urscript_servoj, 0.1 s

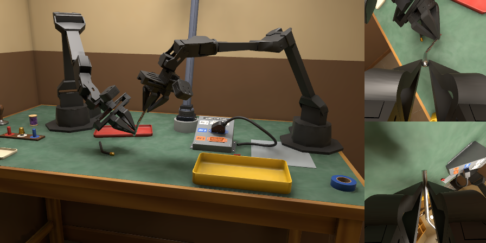R joints 39 7 129 81 38 -76, 293 -119 77, -1 78 -63, -77 40 50, 7. L joints 57 32 59 17 65 102, 341 -55 163, 0 -48 -88, -76 56 -31, 11. Camera 1218 225 384, -94 -19 -27, -20 98 2
servoj([0.6884, 0.1160, 2.2474, 1.4099, 0.6580, -1.3294]) # right
rq_move(229) # right
servoj([0.9874, 0.5659, 1.0317, 0.2997, 1.1295, 1.7854]) # left
rq_move(211) # left

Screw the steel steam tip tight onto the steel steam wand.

rq_move(255) # right
servoj([0.9873, 0.5658, 1.0318, 0.2996, 1.1229, 1.3617]) # left
rq_move(221) # left
